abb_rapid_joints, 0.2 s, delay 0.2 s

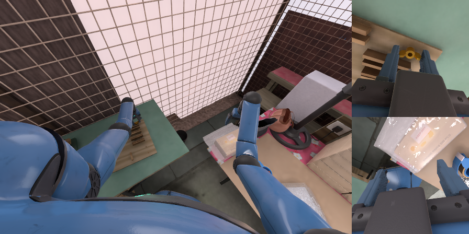R joints 2 33 79 0 -112 -2, 617 -234 202, 0 0 -100, 0 -100 0, 94. L joints 26 40 35 0 -75 26, 581 460 31, -1 0 -100, 79 -62 0, 41. Torso joints 722. Base. Camera 102 18 879, 57 14 -81, 24 -97 0
T_ROB_R: MoveAbsJ [2.0,33.0,78.7,0.0,-111.7,-2.0], vmax, fine, tool0;
T_ROB_R: g_MoveTo 94.0;
T_ROB_L: MoveAbsJ [26.1,40.0,35.1,0.1,-75.5,25.8], vmax, fine, tool0;
T_ROB_L: g_MoveTo 40.5;
Set_torso [722.2];
Set_base [0.0,0.0,0.0];

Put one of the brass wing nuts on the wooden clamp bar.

T_ROB_R: MoveAbsJ [2.0,32.9,78.8,0.0,-111.8,-2.0], vmax, fine, tool0;
T_ROB_L: MoveAbsJ [26.1,36.4,48.8,0.1,-85.6,25.8], vmax, fine, tool0;
T_ROB_L: g_MoveTo 30.7;
Set_base [-0.1,0.1,0.0];
